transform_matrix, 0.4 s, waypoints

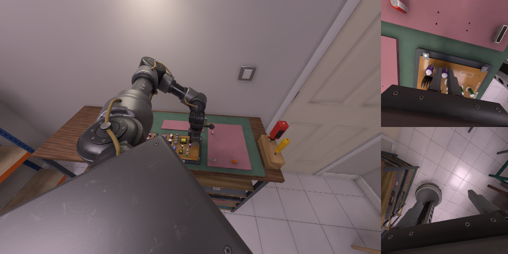R 451 -444 385, 0 0 -100, 0 -100 0, 110. L 401 427 50, 0 0 -100, -67 -75 0, 15. Base. Head 54 47. Camera 97 65 688, 40 56 -73, 81 -59 0
right matrix: 1.000 -0.001 0.000 0.451 -0.001 -1.000 0.000 -0.444 0.000 0.000 -1.000 0.385; gripper: 0.110
left matrix: 0.746 -0.666 0.001 0.401 -0.666 -0.746 0.003 0.427 -0.001 -0.003 -1.000 0.050; gripper: 0.015
base: 0.000 0.000 0.000
head: 0.942 0.813

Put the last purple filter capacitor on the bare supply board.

left matrix: 0.746 -0.666 0.001 0.401 -0.666 -0.746 0.003 0.427 -0.001 -0.003 -1.000 0.052; gripper: 0.030
head: 0.939 0.813
